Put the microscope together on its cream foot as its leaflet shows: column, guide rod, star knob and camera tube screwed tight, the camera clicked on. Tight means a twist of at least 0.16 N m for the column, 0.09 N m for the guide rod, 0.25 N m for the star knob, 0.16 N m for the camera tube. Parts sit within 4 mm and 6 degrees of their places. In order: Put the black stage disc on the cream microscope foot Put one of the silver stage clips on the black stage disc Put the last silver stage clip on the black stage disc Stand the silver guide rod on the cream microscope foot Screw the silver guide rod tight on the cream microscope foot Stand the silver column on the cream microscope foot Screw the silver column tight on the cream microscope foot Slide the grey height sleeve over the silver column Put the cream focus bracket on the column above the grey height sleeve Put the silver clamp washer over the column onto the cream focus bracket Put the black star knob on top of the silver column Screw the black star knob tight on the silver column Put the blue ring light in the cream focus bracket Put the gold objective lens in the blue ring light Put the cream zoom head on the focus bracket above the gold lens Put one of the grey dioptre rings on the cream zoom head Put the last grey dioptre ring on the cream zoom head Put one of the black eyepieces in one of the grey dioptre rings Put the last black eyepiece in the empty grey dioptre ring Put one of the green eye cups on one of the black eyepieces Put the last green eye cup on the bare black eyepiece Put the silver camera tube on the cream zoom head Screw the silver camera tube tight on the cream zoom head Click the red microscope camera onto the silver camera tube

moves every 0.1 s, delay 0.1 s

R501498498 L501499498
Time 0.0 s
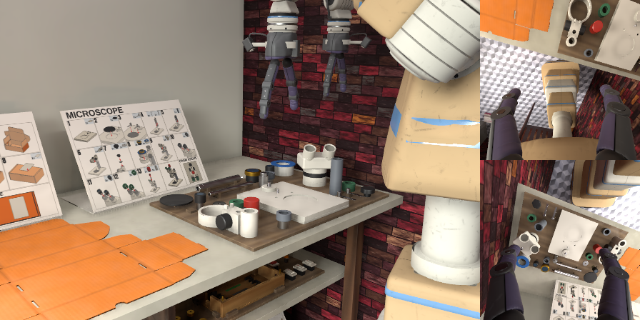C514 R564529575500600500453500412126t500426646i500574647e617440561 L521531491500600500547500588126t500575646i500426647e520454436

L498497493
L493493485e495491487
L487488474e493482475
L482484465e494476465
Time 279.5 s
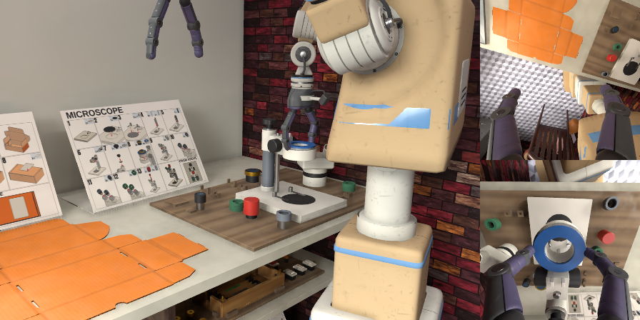C514 R540565566500600500426500432079t500451646i500546647e560465606 L471503472500600500546500589126t500575646i500426647e507435428

hold
hold
R502499500
R503499501
R504499502
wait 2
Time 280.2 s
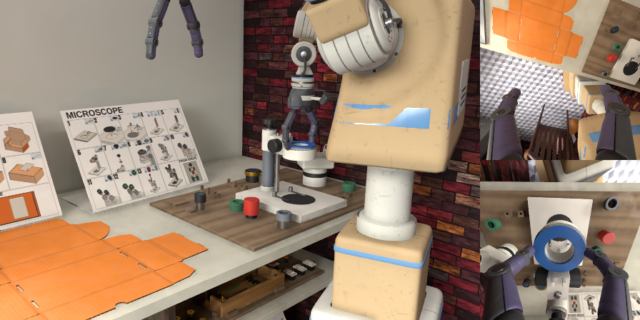C514 R541565566500600500426500432079t500451646i500547647e561465606 L471503472500600500546500589126t500575646i500426647e507435428

hold
Rt500509500i500487500
Rt500501500i500500501
Rt500498500i500502500
Rt500495500i500503500
R501499500t500491500i500507500
Rt500493500i500508500
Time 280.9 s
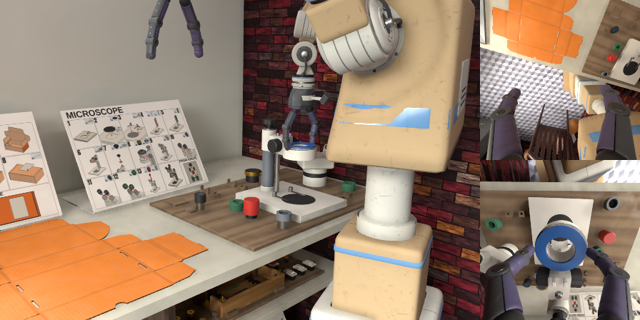C514 R541565567500600500426500432085t500449647i500551647e561465607 L471503472500600500546500589126t500575646i500426647e507435428

Ri500507499
Ri500502499
Ri500499500
hold
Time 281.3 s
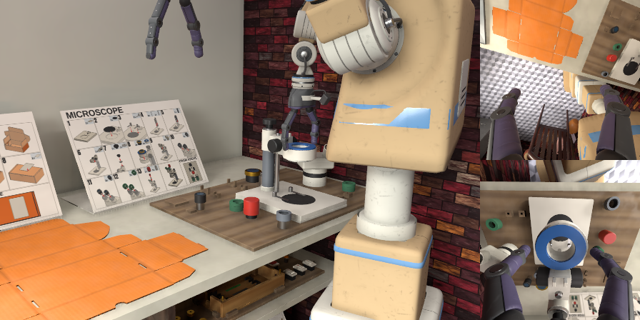C514 R541565567500600501426500432099t500443647i500558646e561465606 L471503472500600500546500589126t500575646i500426647e507435428

Rt500500499
hold
R501494500
R501486500
R502481499
R502481499
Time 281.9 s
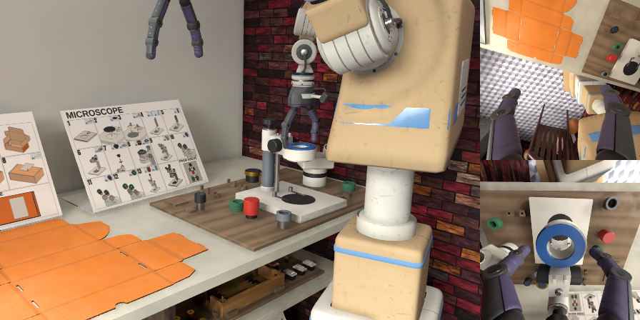C514 R541563567500600500426500432097t500443646i500556647e562463607 L471503472500600500546500589126t500575646i500426647e507435428

R502486499
R501492500
hold
hold
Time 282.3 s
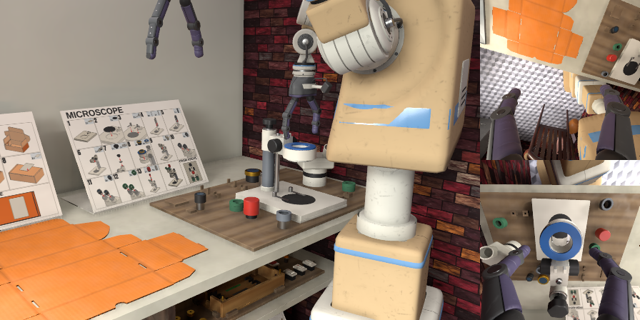C514 R541557566500600501426500432097t500443646i500556647e565460607 L472503472500600500546500589126t500575646i500426647e507435428

hold
R497494507500498500500t500512501i500489500
R491488517500496500500
R484481529500494500500i500489500
